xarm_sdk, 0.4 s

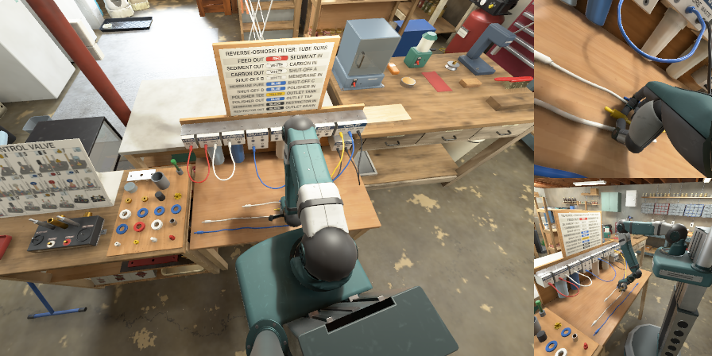R 377 -46 -3, 5 13 -99, 92 -39 0, 0, tips 18 35 106, 18 57 108, 6 43 66. Base. Head -18 58. Camera 5 152 980, 50 -16 -85, -31 -95 0
arm.set_servo_cartesian([377.3, -46.3, -3.4, -179.8, -8.3, 66.7])
arm.set_gripper_position(3)
arm.move_thumb(18.0, 34.9, 105.5)
arm.move_index(18.4, 57.2, 107.7)
arm.move_middle(6.3, 43.2, 66.3)
base.move(0.0, 0.0, 0.0)
head.move(-18.0, 58.3)

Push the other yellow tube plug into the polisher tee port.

arm.set_servo_cartesian([368.4, -48.4, 32.5, -178.8, -8.7, 65.1])
arm.set_gripper_position(1)
arm.move_thumb(20.1, 53.9, 94.8)
arm.move_index(22.4, 39.2, 96.7)
arm.move_middle(6.3, 44.2, 62.7)
base.move(0.1, 0.0, 0.0)
